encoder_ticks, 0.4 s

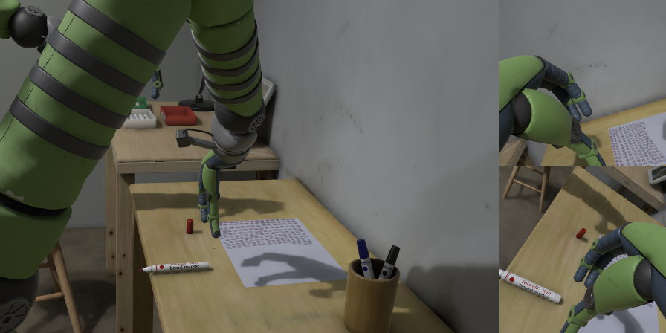R joints 9 14 8 121 8 20 -55, 547 -219 110, -3 -3 -100, 74 67 -5, 55, tips 15 6 146, 23 76 144, 6 75 144. L joints 34 27 58 109 22 8 -55, 643 30 278, 22 -50 -84, -69 53 -49, 52, tips 15 -8 146, 23 -75 144, 6 -75 144. Torso joints 328. Camera -287 -732 528, 84 45 -30, 49 -87 7
2146,2204,2139,3428,2135,2281,1428,55,15,6,146,23,76,144,6,75,144,2439,2357,2707,3291,2297,2136,1426,52,15,-8,146,23,-75,144,6,-75,144,328

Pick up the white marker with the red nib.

2137,2281,2161,3416,2130,2242,1399,55,14,6,146,23,75,144,6,75,144,2561,2552,2851,3260,2228,2186,1282,52,15,-7,147,24,-75,144,6,-74,144,329
